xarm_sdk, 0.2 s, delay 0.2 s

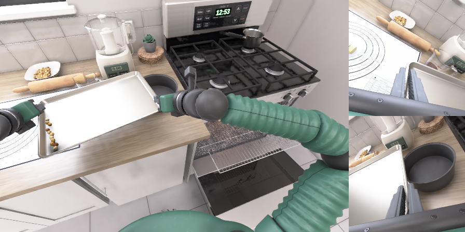R 529 5 1061, 71 45 -55, 38 -89 -24, 9. L 529 424 1057, 81 20 -55, 39 -89 25, 9. Base. Camera 114 -2 1453, 64 -8 -77, -11 -99 0
right.set_servo_cartesian([528.6, 5.0, 1060.9, -155.8, -53.3, 3.5])
right.set_gripper_position(71)
left.set_servo_cartesian([529.0, 423.6, 1056.5, 156.0, -53.0, 43.0])
left.set_gripper_position(72)
base.move(0.0, 0.0, 0.0)

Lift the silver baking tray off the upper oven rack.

right.set_servo_cartesian([527.0, 1.6, 1062.0, -156.1, -53.7, 3.6])
right.set_gripper_position(3)
left.set_servo_cartesian([526.7, 419.3, 1060.5, 156.3, -53.5, 42.7])
left.set_gripper_position(0)
base.move(20.5, 13.5, 0.0)
